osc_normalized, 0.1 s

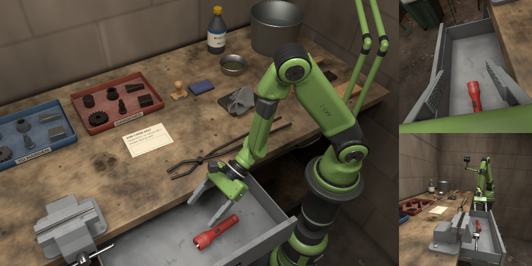R 358 210 932, 49 63 -60, 79 -62 -1, 78. Camera 240 698 1772, 17 -67 -72, -97 -24 0

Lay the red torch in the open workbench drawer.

[0.032, 0.033, 0.100, 0.014, -0.013, -0.002, -0.51]
